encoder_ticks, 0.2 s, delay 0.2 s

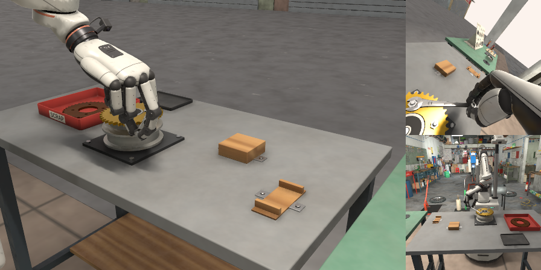R joints -5 -7 130 -70 70 91, 485 -113 98, 5 -9 -99, 23 -97 10, 8, tips 22 54 176, 34 81 179, 9 87 178, -14 61 79, -31 60 72. Torso joints 409. Base. Camera 18 -751 409, 66 64 -39, 69 -73 -1
1986,1967,3530,1251,2849,3081,8,22,54,176,34,81,179,9,87,178,-14,61,79,-31,60,72,409,0,0,2048

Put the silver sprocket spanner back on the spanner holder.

1973,1971,3526,1251,2877,3093,0,29,77,167,29,60,170,8,71,171,-15,62,79,-30,59,73,409,0,0,2048
